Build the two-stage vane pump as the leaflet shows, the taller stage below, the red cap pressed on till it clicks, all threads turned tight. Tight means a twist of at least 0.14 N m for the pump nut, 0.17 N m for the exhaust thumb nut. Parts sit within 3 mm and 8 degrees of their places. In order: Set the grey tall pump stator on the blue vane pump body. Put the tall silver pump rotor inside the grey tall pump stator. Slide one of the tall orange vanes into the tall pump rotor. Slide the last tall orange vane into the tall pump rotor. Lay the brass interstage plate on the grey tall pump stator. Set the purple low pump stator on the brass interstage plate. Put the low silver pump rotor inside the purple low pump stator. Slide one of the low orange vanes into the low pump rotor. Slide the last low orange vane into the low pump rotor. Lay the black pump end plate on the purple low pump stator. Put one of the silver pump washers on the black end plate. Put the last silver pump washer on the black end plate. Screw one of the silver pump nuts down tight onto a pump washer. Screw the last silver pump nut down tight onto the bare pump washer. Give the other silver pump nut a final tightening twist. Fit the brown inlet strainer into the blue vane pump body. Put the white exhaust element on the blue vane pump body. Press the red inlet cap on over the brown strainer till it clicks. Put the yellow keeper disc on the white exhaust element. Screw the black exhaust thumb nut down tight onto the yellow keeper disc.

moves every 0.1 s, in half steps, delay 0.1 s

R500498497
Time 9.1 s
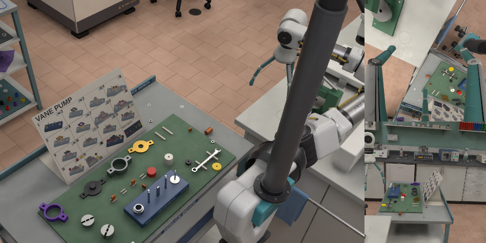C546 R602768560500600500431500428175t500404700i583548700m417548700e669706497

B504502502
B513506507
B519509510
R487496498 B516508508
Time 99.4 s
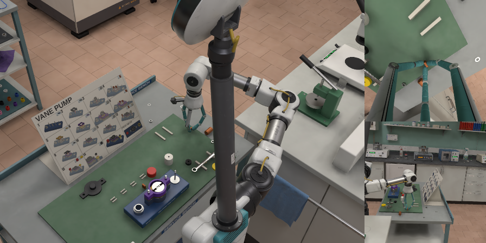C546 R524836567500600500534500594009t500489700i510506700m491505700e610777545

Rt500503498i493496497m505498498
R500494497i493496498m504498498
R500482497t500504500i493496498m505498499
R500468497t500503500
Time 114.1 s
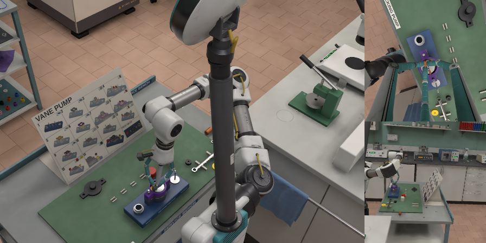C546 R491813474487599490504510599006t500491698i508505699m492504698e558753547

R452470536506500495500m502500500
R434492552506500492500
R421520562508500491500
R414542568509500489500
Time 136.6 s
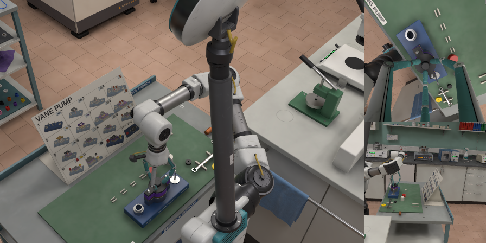C546 R492814478500600502519498598032t500478699i519511700m480511699e548749544

R500488497
R500468497
R499462496
R500470494
hold
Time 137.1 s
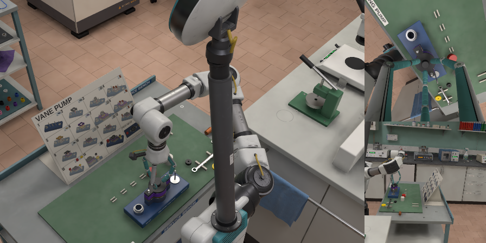C546 R492811478500600502519498598033t500477700i520512700m480511699e549748543

hold
hold
hold
Rt500496501i503502501m497502501
Rt500479505i519510505m482511505
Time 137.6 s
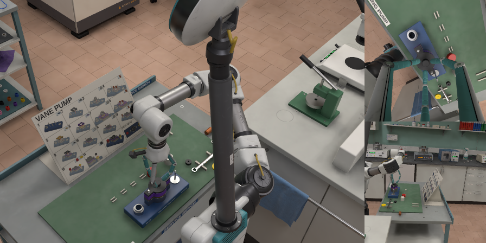C546 R492809477501600502519498598033t500477700i520512700m480511699e549747543

Rt500453505i541523505m459524505
Rt500445500i552530499m448530500
Rt500453494i542525494m458524494
Rm478513495
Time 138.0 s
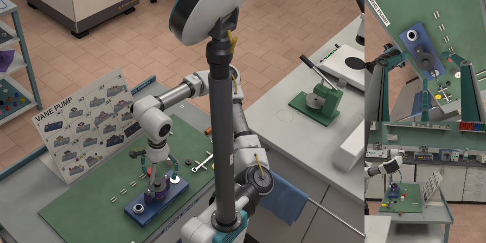C546 R492809477500600502519498598129t500429705i561535705m439535705e549747543

hold
hold
hold
R503484516t500506500i495497500m505497500
R507472539t500512500i490494500m510494500e543502510
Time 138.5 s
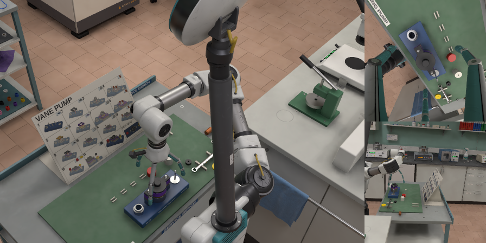C546 R492809477500600502519498598175t500404699i583548699m417548700e549747543

R511466572t500512500i490494500m509495499e572508520
R518470598t500512500i490494500m509495499
R520478619500502500500t500512500i490494500m509494500
R522486634t500512500i490494500m510494500
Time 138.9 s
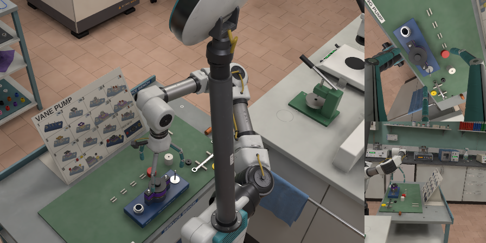C546 R494804489500600501520499598146t500421700i569540700m431540699e561749547

R523498638500502500500t500512500i490494500m510494500
R524508640t500512500i490494500m510494500
R524518640t500512500i490494500m510494500e588544511
R524524640502502499500t500512500i490494500m511494500e583538505
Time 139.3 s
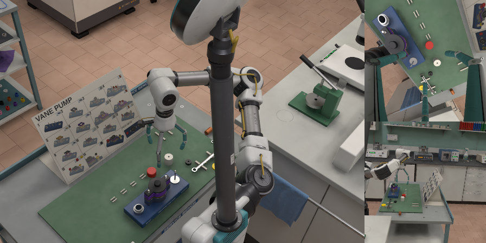C546 R498804509500600500520500598118t500436700i557533700m442533699e572755549

R523528638t500512500i490494500m510494500
R522530636t500512500i490494500m511494500
R522530636501502502500t500512493i490494500m511494500
R525530637t500512482i490494490m510494491
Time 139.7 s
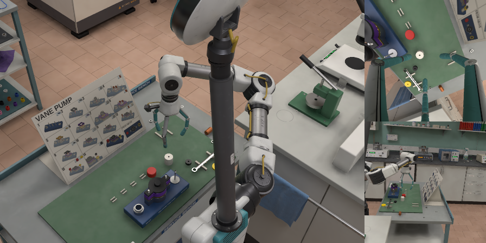C546 R501809532500600500521500598087t500452700i544525700m456525699e584761550

R526530638t500512472i490494480m510494480
R525530637503502500500t500511477i490494471m510494471
R523530638t500511488i491495479m509495479e520514499
R523530638502502499500t500509497i491495490m508495490
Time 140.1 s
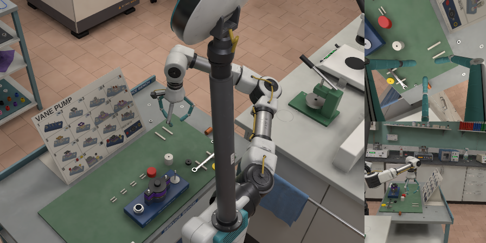C546 R505814555500600500522500598050t500470671i528516678m472516678e591766550

R523528638t500503499i499500500m501500500
R523530638t500512494i489494493m511494493
R522532636503502500500t500502500i496498499m504498499
R523534635t500506498i491495496m509495496
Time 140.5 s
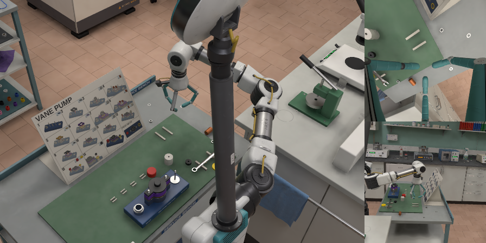C546 R509819578500600499523501597031t500481666i520511667m480512667e591768550

R523538628t500495503i502501503m498501503
R521540617
R515540592
R512536566
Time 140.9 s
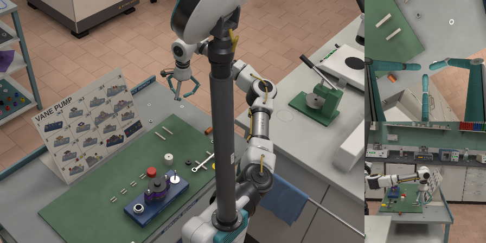C546 R513826599500600499524501597026t500481667i516509667m484510667e586770551

R507524536
hold
hold
hold
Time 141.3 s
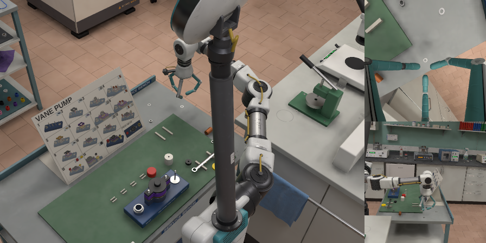C546 R514831608500600500524500597028t500480667i517510667m483510668e583771552

R500496497500500500500
hold
R500496497
hold
R500504497
R500520497
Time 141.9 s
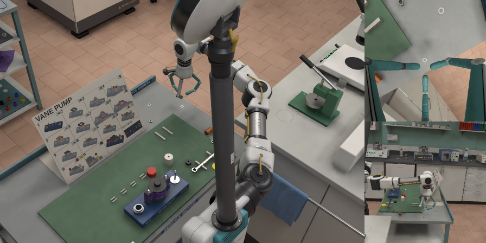C546 R514831608500600500524500597028t500480667i517510667m483510668e583771552

R502534496
R502542496
R502544496
R500546494
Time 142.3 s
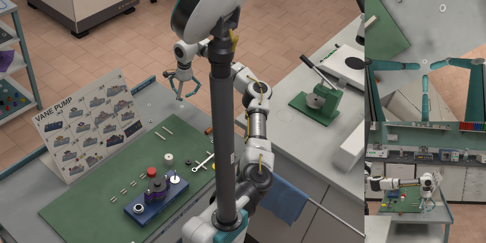C546 R514836608500600500524500597028t500480667i517510667m483510668e584773552

R500546494
R500546494
R502544496
R500540497e496512501
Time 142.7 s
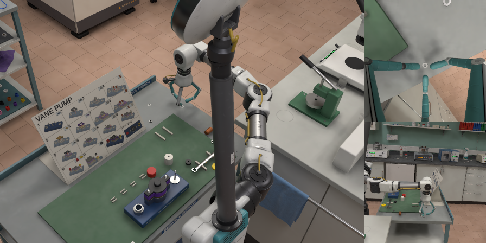C546 R514843608500600500524500597028t500480667i517510667m483510668e585776552

R500528497
R500516497
hold
hold
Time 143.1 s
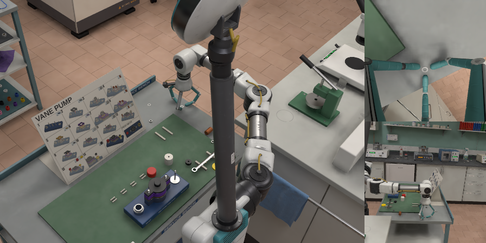C546 R514849608500600500523500597028t500480667i517510667m483510668e585777552

Rt500504501i496498500m504497500
hold
Rt500504501i496497500m504497500
Rt500504501i496497500m505498500
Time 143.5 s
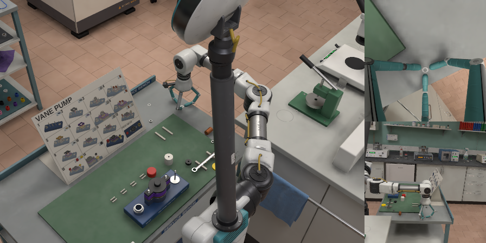C546 R514849608500600500523500597020t500484667i514508667m486508668e585777552

Rt500504501i496498500m505498500
Rt500504501i496498500m505498500
Rt500504501i496498500m504497500
Rt500504501i500499500m500499500
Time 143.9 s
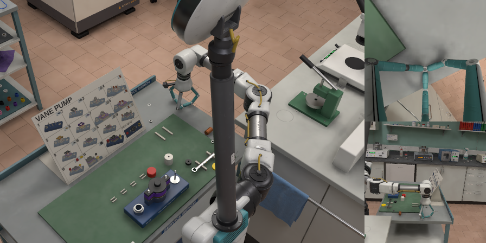C546 R514849608500600500523500597010t500489667i510506668m491506668e585777552

Rt500501500i498499499m502499499
Rt500500499
R502498496
R502490496
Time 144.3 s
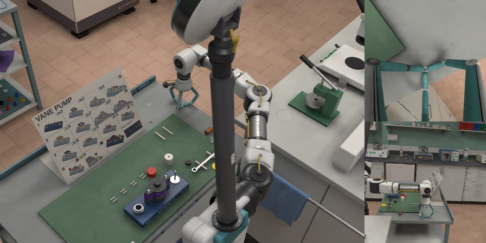C546 R514849608500600500524500597009t500490667i510506668m490506668e585777552

R502482496
R500474497
R500470497
R499470496
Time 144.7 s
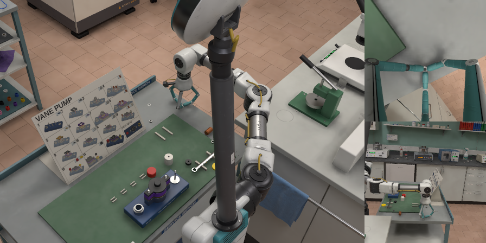C546 R515847608500600500524500597009t500489667i510506668m491506668e585777552

R499472496
R499472496
R500476497
hold
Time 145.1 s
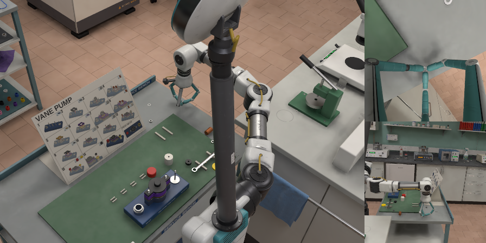C546 R514843608500600500524500597009t500489667i510506668m491506668e585775552

hold
hold
hold
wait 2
R500478487
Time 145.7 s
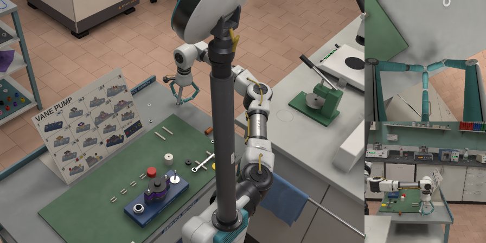C546 R515842608500600500524500597009t500489667i510506668m491506668e585775552

R498460476
R494450444
R491456413
R489468386
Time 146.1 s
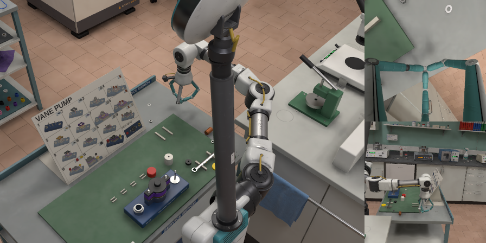C546 R514836603500600500524500597009t500489667i510506668m491506668e586773552

R488478369
R485486360
R484492355
R486496354497498500500e526498494
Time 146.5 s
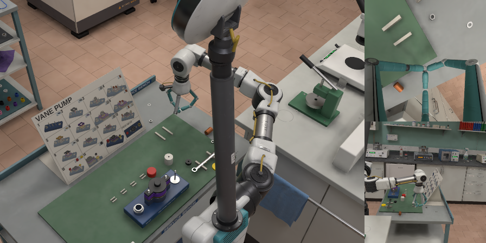C546 R511833583500600501524499597009t500489667i510506668m491506668e593773550

R486498354
R487496356
R486498357
R486496357
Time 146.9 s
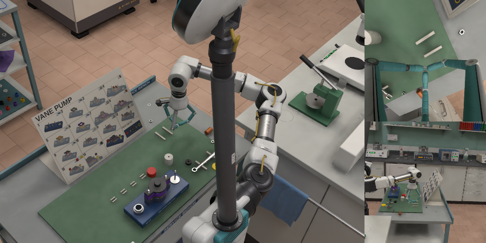C546 R509833560500600501523499597009t500489667i510506668m491506668e596773549

R484494355498498501500
R484486358
R485476360e464482504
R487474361499498498500
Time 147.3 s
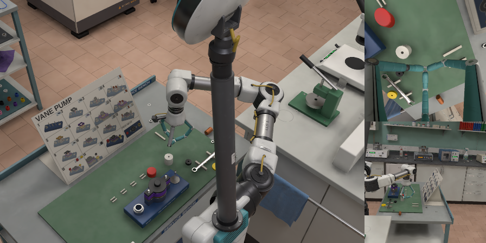C546 R506832537499600501522499598009t500489667i510506668m491506668e594772550

R487470364
R486458367
R487440374
R487430377e432452498
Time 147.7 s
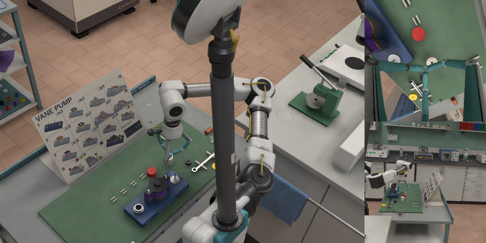C546 R503827516500600501521499598009t500489667i510506668m491506668e585768551

R488428378e431446493
R489444383e426452490
R489464388e427460489
R491494410e440478491
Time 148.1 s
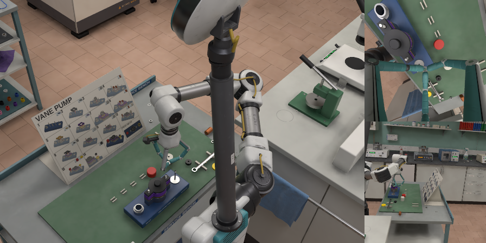C546 R501816497500600501521499598009t500489667i510506668m491506668e572759550

R494514434i500499500m502498499e458490494
R497518460498498501500e480504498
R500510479498498501500
Ri499499499m501499499
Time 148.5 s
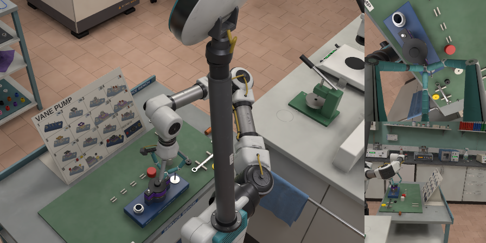C546 R500818487500600501521499598009t500489667i510505668m491505668e562755549

hold
hold
hold
R500500497
R500502497
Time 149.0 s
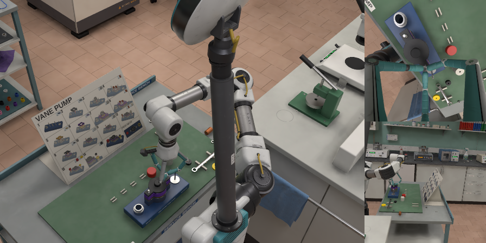C546 R500818486500600500520500598009t500489667i510505668m491505668e562756549

R500504497
R500504497
R500506497
R500508497
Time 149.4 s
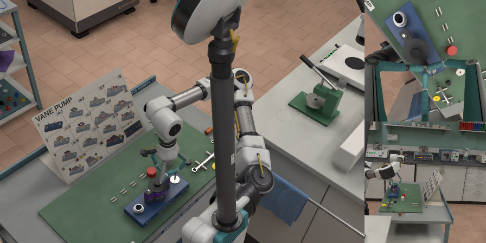C546 R500819486500600500520500598009t500489667i510505668m491505668e562756549

R500512497
R500516497
R500514497
hold
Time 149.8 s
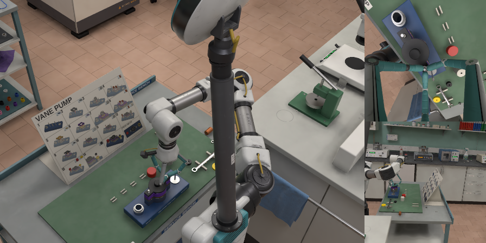C546 R500821486500600500521500598009t500489667i510505668m491505668e562757549

hold
hold
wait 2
Rt500500501i499500500m501500500
Rt500499500i501501500m499501500
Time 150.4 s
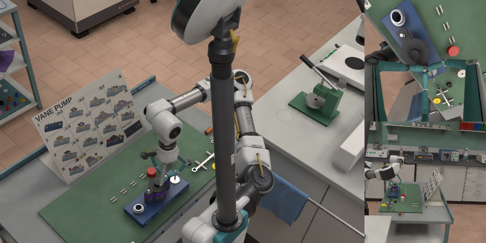C546 R500822486500600500520500598009t500489667i510505668m491505668e562758549

Rt500498500i502501500m498501500
Rt500497500i503501500m497501500
Rt500496500i504502500m495503500
Rt500495500i505503500m494504500
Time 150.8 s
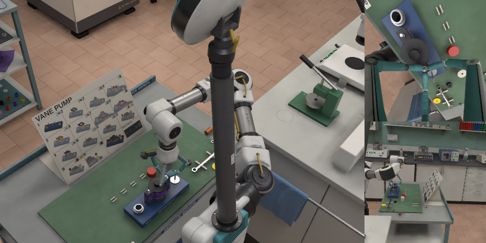C546 R500822486500600500520500598014t500487667i512506668m489506668e562758549

Rt500496500
hold
hold
R500486497t500498500i501501500m499501500
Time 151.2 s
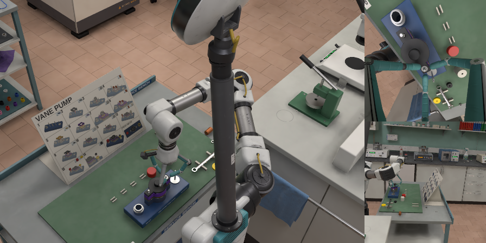C546 R500822486500600500520500598025t500481667i517509668m483510668e562758549

R500464500
R498448520
R500448555
R498462593e572510507
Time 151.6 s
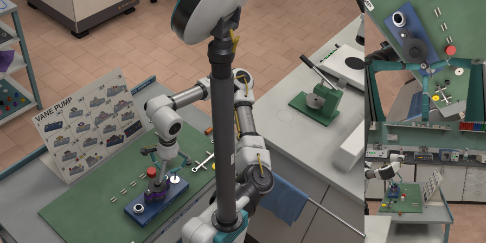C546 R500817488500600500520500598028t500480668i518510668m482510668e562757549

R500484621
R499500635500502500500
R500514642502502499500
R497520644
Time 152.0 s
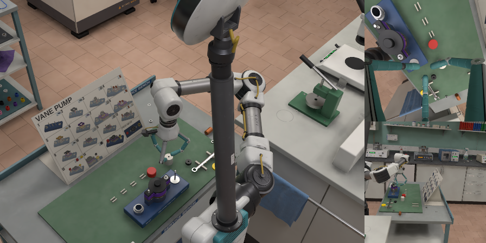C546 R500815507500600499521501598028t500480668i518510668m482510668e574759550

R496522643
R493524643503502500500
R493524643e534520500
R493524643
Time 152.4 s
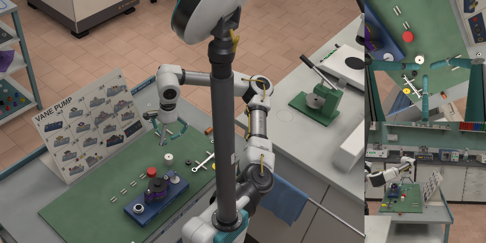C546 R499819534500600499522501598028t500480668i518510668m482510668e584766551

R490522643
R487524642
R485524642503502500500
R482524642
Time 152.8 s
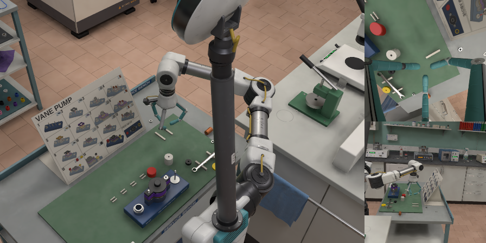C546 R498823555500600499522501598028t500480668i518510668m482510668e585768551

R479524642
R475524640
R468526638
R461526636503502500500
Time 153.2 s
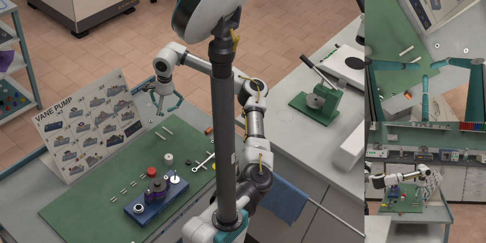C546 R494827578500600499523501597028t500480668i518510668m482510668e579770552

R453528632
R442530620
R432532605
R430536578
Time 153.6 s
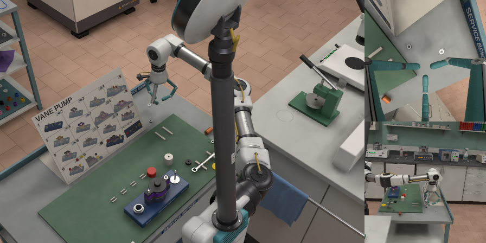C546 R487832600500600499524501597028t500480668i518510668m482510668e563771552

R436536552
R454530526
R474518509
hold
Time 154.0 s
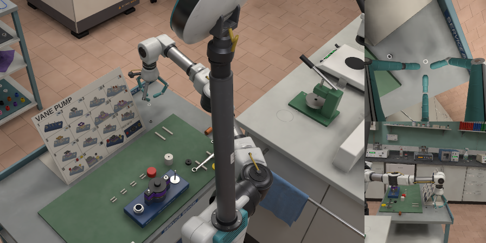C546 R477838609501600499524501597028t500480668i518510668m482510668e543773548

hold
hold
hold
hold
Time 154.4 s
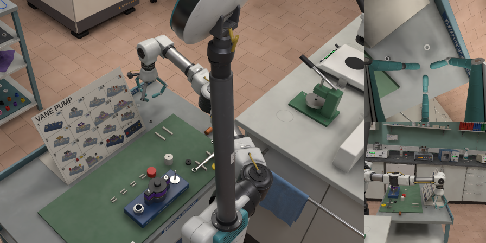C546 R476839610500600500524500597028t500480668i518510668m482510668e541773547

R500490500498516501500
R498484507500532503500
R491480511500554503500
R484480509500570503500
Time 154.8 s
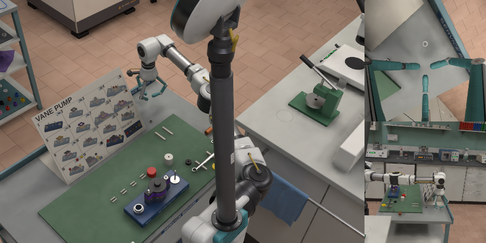C546 R476838611499600500534501594028t500480668i518510668m482510668e540773547

R474484501500586503500
R469490492501596504500
R467494483501602504500
R469496479501602504500
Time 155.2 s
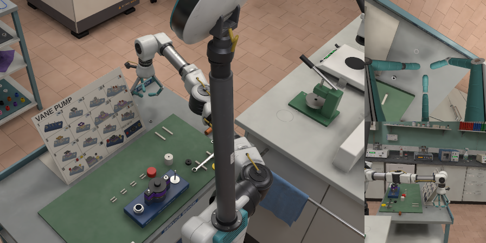C546 R471836612498600500573502568028t500480668i518510668m482510668e532772544

R469502476503598503500
R472506477503588503500
R476510478503568503500
R482512482501548502500
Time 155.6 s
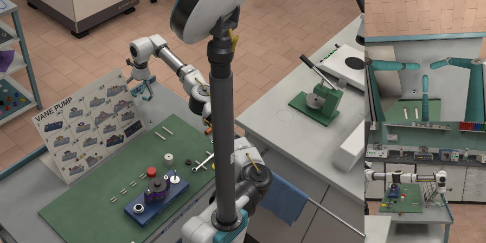C546 R466837610496600503597503522028t500480668i518510668m482510668e532772544

R487510485501528502500
hold
hold
hold
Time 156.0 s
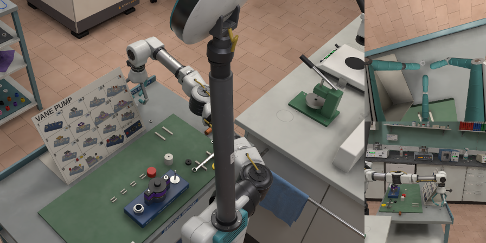C546 R464838608496600504600503506028t500480668i518510668m482510668e532773544

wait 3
R503496495
R505496493
R506496492
hold
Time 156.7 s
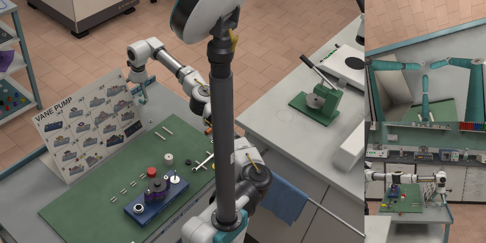C546 R464838608496600504600504506028t500480668i518510668m482510668e533773544

hold
hold
hold
R498512494498500501500
R492528494
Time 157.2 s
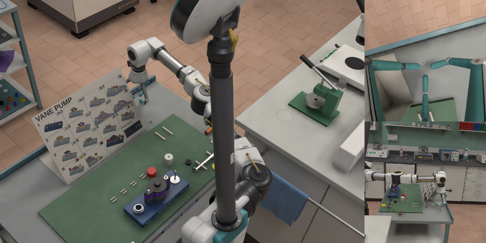C546 R464838608496600504600504506028t500480668i518510668m482510668e534773545

R489542493
R486546493498500501500
R492542494
R495538494
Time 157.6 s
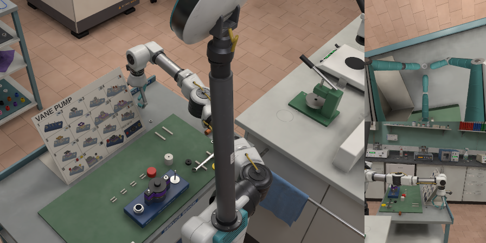C546 R462845608495600503600504506028t500480668i518510668m482510668e532776544

R499524496
R500512494
hold
Rt500503500i497499500m502498501
